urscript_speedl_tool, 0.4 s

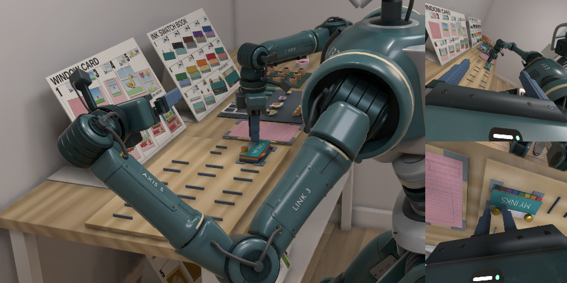R 81 599 1523, 0 100 0, 10 0 -100, 25. L -131 340 1027, 31 7 95, 90 -33 -27, 110. Base. Camera 652, -2 37 93, 100 5 0

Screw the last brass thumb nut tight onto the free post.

speedl(in_tool([-0.002, 0.000, 0.003, 0.01, 0.00, 0.77]), a=5) # right
rq_move(235) # right
speedl(in_tool([0.000, 0.000, 0.000, 0.00, 0.00, 0.00]), a=5) # left
rq_move(0) # left
set_base([0.000, 0.000, 0.000])
